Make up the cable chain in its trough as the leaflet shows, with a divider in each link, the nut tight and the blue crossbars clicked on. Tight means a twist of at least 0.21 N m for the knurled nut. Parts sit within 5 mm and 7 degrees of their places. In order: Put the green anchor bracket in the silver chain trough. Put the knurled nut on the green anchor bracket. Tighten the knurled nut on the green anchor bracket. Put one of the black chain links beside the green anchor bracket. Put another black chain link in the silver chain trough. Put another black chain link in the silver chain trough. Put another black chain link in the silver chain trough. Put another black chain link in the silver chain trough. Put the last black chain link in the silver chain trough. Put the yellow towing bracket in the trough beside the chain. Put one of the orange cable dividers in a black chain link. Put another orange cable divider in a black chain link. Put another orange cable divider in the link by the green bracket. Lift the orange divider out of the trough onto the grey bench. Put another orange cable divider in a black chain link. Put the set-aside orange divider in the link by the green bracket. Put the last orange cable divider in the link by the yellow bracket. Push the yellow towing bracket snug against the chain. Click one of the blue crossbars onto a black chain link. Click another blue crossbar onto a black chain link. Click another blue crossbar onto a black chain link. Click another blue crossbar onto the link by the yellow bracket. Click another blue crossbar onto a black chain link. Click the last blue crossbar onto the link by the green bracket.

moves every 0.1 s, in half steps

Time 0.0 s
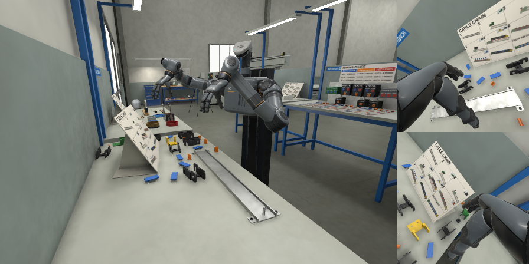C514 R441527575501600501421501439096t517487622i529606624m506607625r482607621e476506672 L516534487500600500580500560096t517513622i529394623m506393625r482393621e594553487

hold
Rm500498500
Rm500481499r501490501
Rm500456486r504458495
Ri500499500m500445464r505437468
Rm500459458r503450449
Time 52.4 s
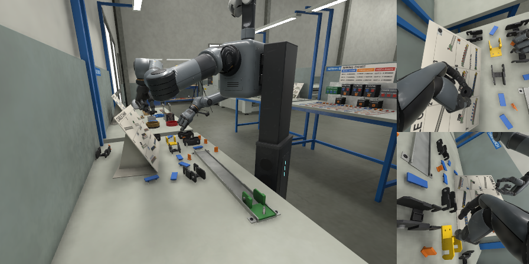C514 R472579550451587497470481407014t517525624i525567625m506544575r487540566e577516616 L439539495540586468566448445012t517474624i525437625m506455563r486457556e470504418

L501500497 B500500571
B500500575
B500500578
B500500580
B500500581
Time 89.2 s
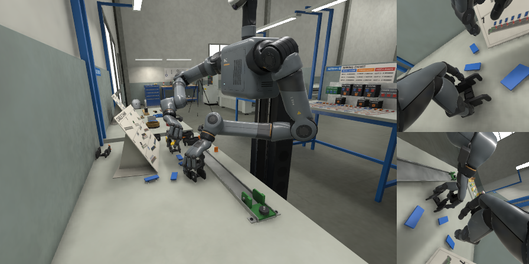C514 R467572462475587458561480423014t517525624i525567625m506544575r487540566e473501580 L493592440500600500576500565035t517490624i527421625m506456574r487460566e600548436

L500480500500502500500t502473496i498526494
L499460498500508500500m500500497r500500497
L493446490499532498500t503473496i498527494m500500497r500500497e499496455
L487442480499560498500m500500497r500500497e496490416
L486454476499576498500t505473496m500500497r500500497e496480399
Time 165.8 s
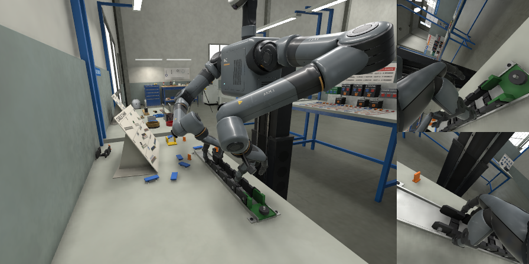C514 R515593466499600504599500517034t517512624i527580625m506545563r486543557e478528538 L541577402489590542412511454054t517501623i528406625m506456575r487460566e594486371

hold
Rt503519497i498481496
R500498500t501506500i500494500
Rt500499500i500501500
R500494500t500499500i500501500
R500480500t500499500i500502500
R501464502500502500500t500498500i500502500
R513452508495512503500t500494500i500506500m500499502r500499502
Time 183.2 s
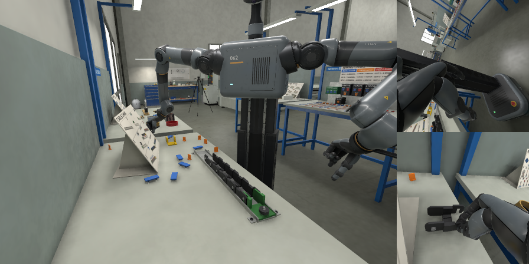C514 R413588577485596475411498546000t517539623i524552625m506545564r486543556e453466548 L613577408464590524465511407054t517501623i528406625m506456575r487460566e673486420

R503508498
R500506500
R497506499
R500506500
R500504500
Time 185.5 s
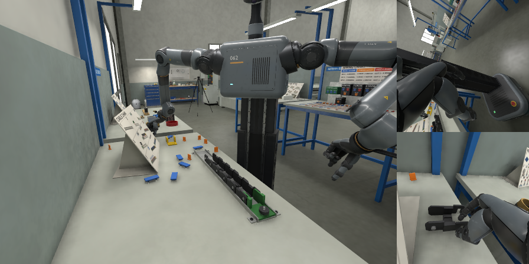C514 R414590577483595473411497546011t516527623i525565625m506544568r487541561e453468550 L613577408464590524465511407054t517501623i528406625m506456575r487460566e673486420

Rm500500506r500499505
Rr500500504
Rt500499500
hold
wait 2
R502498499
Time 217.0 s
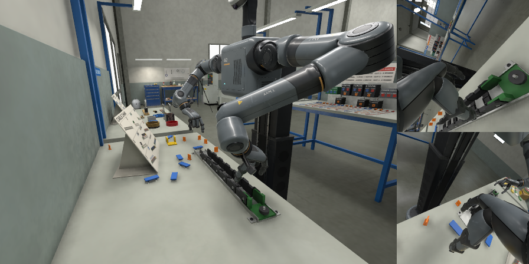C514 R491574536506600502563498422054t517499624i528594625m506543575r487540566e508482613 L541577402489590542412511454054t517501623i528406625m506456575r487460566e594486371

R413518511499578503500
R421520512499580503500
R431518513501580504500
R440516514502580503500
R445512518501580504500
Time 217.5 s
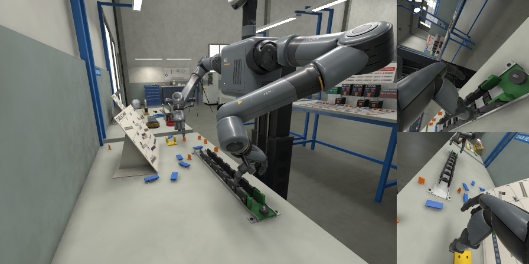C514 R471579540504600500492500400054t517499624i528594625m506543575r487540566e512477614 L541577402490590542412511454054t517501623i528406625m506456575r487460566e594486371

R450508522501580504500
R455506526501580502500
R458504531502580503500
R462500533502580503500
R464498536501580502500
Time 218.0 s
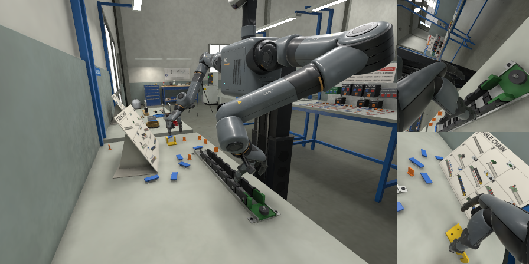C514 R460580548502600500426502433054t517499624i528594625m506543575r487540566e515470614 L541577402490590542412511454054t517501623i528406625m506456575r487460566e594486371

R465498538501580502500e488480493
R466502542504576502500e491494497
R470506542504566502500
R484512530503542501500
R496512515501518502500
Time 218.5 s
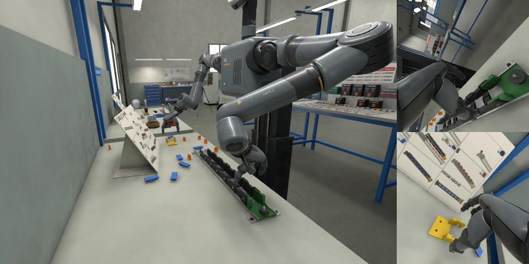C514 R453582558501600502402502482054t517499624i528594625m506543575r487540566e514471614 L541577402490590542412511454054t517501623i528406625m506456575r487460566e594486371

R499508506501506502500
R500504500
hold
hold
R499520498t500502500i500497500
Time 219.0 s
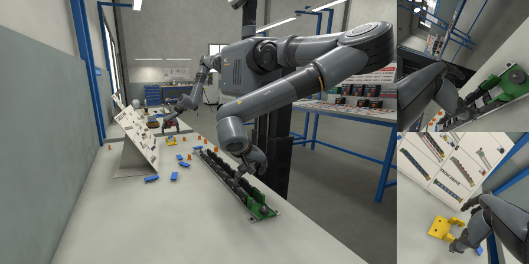C514 R452583559501600503401501484054t517499624i528594625m506543575r487540566e515473615 L541577402490590542412511454054t517501623i528406625m506456575r487460566e594486371

R497540495t500504500i499495500
R499542496t500504500i499495500
R501536497t500504500i499495500
R501526497t500504500i499495500
R499514498t500504500i499495500
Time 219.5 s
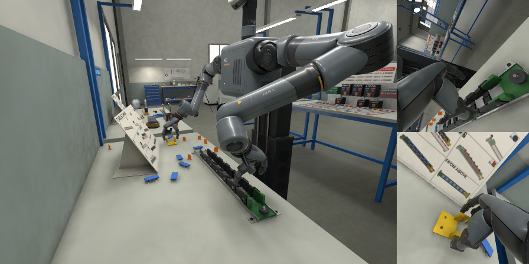C514 R452593558501600502401502484043t517505624i527586625m506543575r487540566e519488616 L541577402490590542412511454054t517501623i528406625m506456575r487460566e594486371

Rt500503500i499495500
Rt500503500i500495500
Rt500503500i500495500
Ri500495500
Rt500502500i500499500
Rt500507500i499492499m500500499r500500499
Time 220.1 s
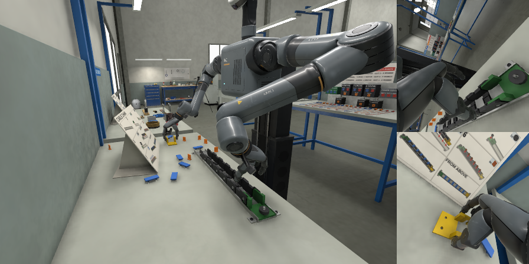C514 R452593558501600502401502484037t517508624i527579625m506543575r487540566e519489616 L541577402490590542412511454054t517501623i528406625m506456575r487460566e594486371

Rt501517499i499482497m500500497r500500497
Rt502526497i498474494
R501500502i498476494m500500497r500500497
Rt504528495i498474493m500500497r500500497
Rm500500497r500500497
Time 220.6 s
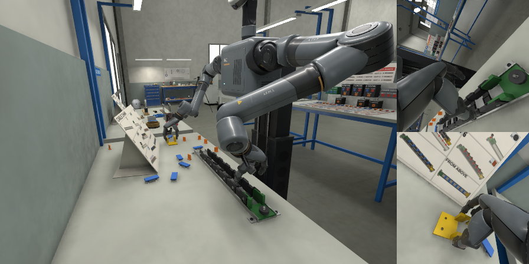C514 R452593558501600502401502484034t515510624i526577625m506544571r487540562e519489616 L541577402490590542412511454054t517501623i528406625m506456575r487460566e594486371

Rm500500497r500500497
hold
Rt505527496m500500497r500501497
R500488500
R500468500499498498500m500500497
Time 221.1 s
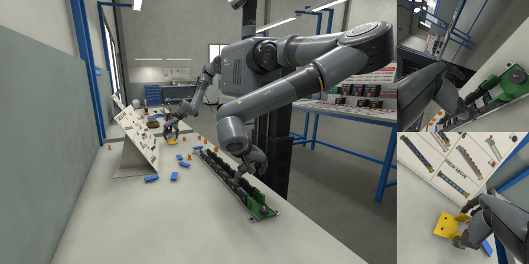C514 R452591558501600502401502484034t515510623i526577625m506544566r487541558e519487616 L541577402490590542412511454054t517501623i528406625m506456575r487460566e594486371

R504450495499478498500m500501498r500501499
R509438484498450497500
R515442473499430496500
R522458465501420494500
R527472462502416496500
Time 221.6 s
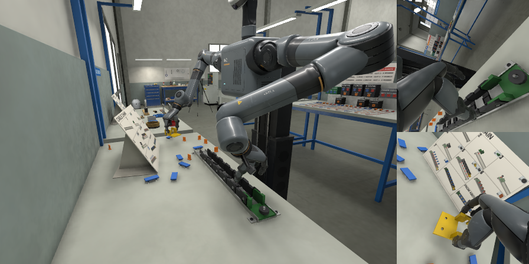C514 R456577551504600503426505433035t515510623i526577625m506545564r487542557e513465612 L541577402490590542412511454054t517501623i528406625m506456575r487460566e594486371

R529480461502416499500e494506499
R531486457500416500500e493528504
R533490453500416500500e493550507
R537492448501414502500e494566509
R542496448499416503500e487572502
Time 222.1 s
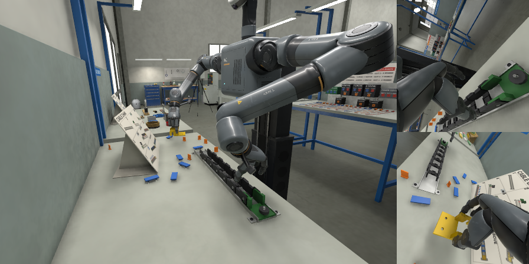C514 R464574539500600505489505401035t515510623i526577625m506545564r487542557e511474613 L541577402490590542412511454054t517501623i528406625m506456575r487460566e594486371

R546498443499416503500e478576496 Le500498500
R549498440499416503500t506528496m500500499r500501499
R551500439498416504500
R556500436498416504500
R562500434501416504500
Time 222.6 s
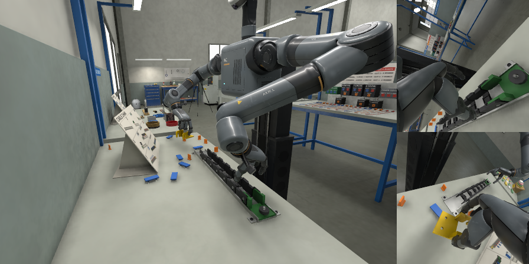C514 R480574522493600500569505428035t517510623i526577625m506545563r486543556e502494609 L541577402490590542412511454054t517501623i528406625m506456575r487460566e594486371

R566502433501416504500
R573502433501416504500
R579502432503416508500
R580506436504422509500
R582512442506428513500
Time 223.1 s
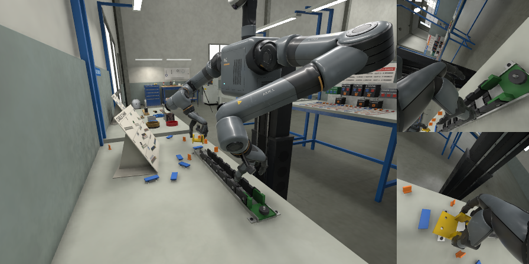C514 R500576504488599495599512497035t517510623i526577625m506545563r486543556e486513590 L541577402490590542412511454054t517501623i528406625m506456575r487460566e594486371

R566514458505446511500
R536514478502472506500
R513510494
R503504501
hold
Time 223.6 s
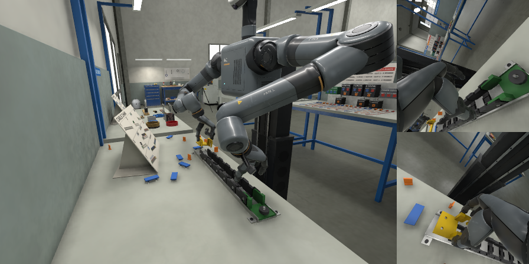C514 R507578500485599494597516517035t517510623i526577625m506545563r486543556e482519578 L541577402490590542412511454054t517501623i528406625m506456575r487460566e594486371

hold
hold
hold
hold
R501504502500498500500
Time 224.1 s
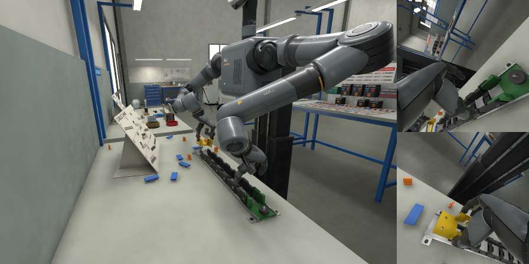C514 R507579500485599494597516517035t517510623i526577625m506545563r486543556e482519578 L541577402490590542412511454054t517501623i528406625m506456575r487460566e594486371

R500508500
R500510500
R500512500
R500512500
R500510500
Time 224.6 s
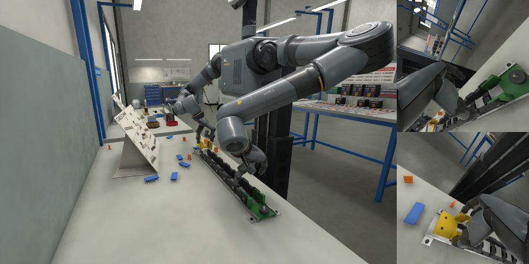C514 R507582500485599494597516517035t517510623i526577625m506545563r486543556e482520578 L541577402490590542412511454054t517501623i528406625m506456575r487460566e594486371

R496506498
R492502496
R489500495502500496500
R491502497505500487500
R491504497507500481500
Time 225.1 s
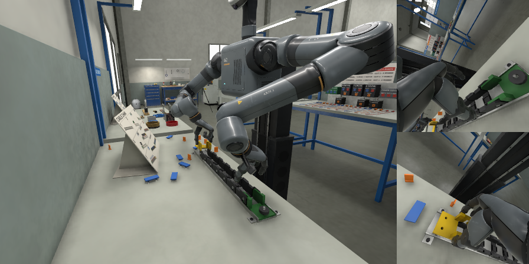C514 R505583499492600497598508518035t517510623i526577625m506545563r486543556e482521576 L541577402489590542412511454054t517501623i528406625m506456575r487460566e594486371

R491506497507500478500
R493508497506500484500
R500510500503500493500
R504510502
R506510501
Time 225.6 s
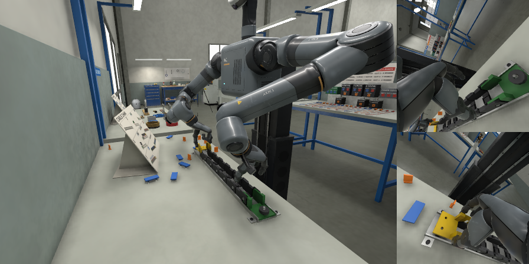C514 R505585499501600500598499518035t517510623i526577625m506545563r486543556e482523574 L541577402490590542412511454054t517501623i528406625m506456575r487460566e594486371

R504510502
R504512502
R503512501
R500510500
R500510500
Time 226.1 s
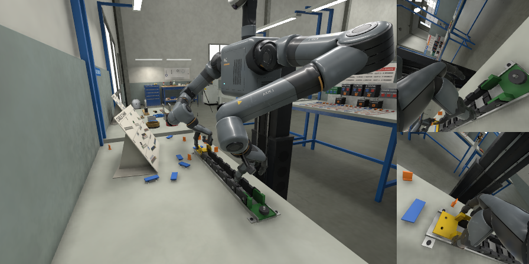C514 R505588499501600500598499518035t517510623i526577625m506545563r486543556e483524574 L541577402490590542412511454054t517501623i528406625m506456575r487460566e594486371

R500510500
R500510500
R500510500
R500514500
R500500500
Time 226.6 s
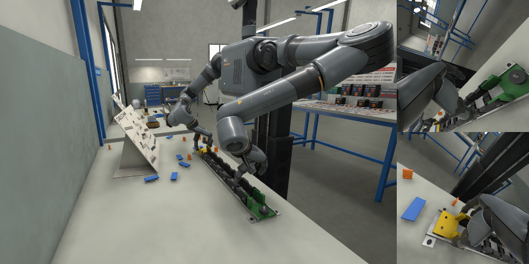C514 R505590499502600500598498518035t517509624i526576624m506545563r486543556e483524573 L541577402489590542412511454054t517501623i528406625m506456575r487460566e594486371

R501498502
hold
R500500500500500500500
Rt503528496
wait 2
R498502501
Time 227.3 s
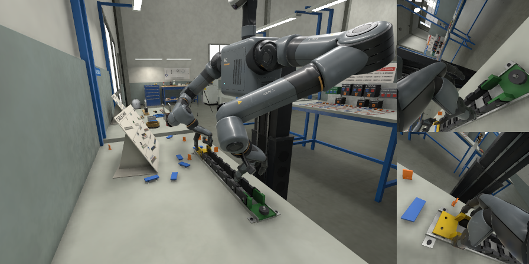C514 R505589499502600500598498518035t517509624i526576624m506545563r486543556e483524573 L541577402490590542412511454054t517501623i528406625m506456575r487460566e594486371

R498502501500502500500
R496502501
R493502500
R494502499
R493502497
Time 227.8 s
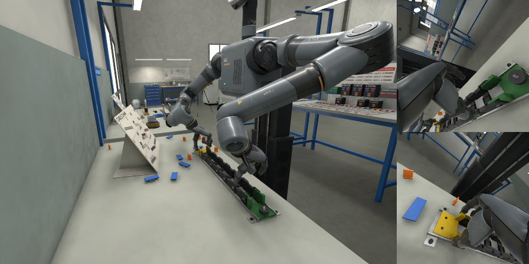C514 R505590499502600500599498517035t516509624i526577625m506545563r486543556e483524573 L541577402489590542412511454054t517501623i528406625m506456575r487460566e594486371

R496504498
R497506499
R498506501
R500506500
R503508501
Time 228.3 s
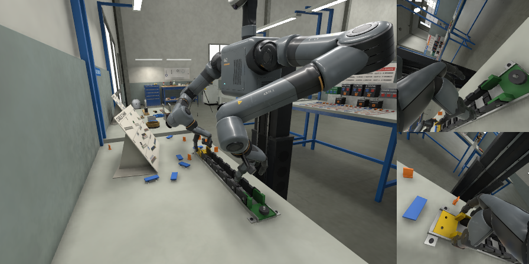C514 R505591499502600500599498517035t516510624i526577625m506545563r486543556e483525573 L541577402490590542412511454054t517501623i528406625m506456575r487460566e594486371

R503508501
R500506500
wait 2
R500504500500500500500t504525497i498476495
Rt502511499i499489498
R500502500t500499500i500501500
